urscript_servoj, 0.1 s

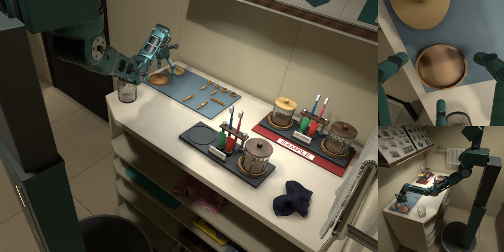R joints -26 45 63 17 -72 154, 595 291 51, 0 0 -100, -62 -79 0, 119, tips 0 -68 152, 59 34 153, -59 34 153. Torso joints 665. Base. Camera -263 -728 821, 57 52 -63, 72 -69 8
servoj([-0.4623, 0.7865, 1.1025, 0.2973, -1.2500, 2.6949])
rq_move(49)
set_thumb([0.000, -0.068, 0.152])
set_index([0.059, 0.034, 0.153])
set_middle([-0.059, 0.034, 0.153])
set_torso([0.665])
set_base([0.000, 0.000, 0.0000])

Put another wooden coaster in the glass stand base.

servoj([-0.4612, 0.7839, 1.0950, 0.2984, -1.2407, 2.6903])
rq_move(48)
set_index([0.059, 0.034, 0.152])
set_middle([-0.059, 0.035, 0.152])
set_base([0.000, 0.000, -0.0002])
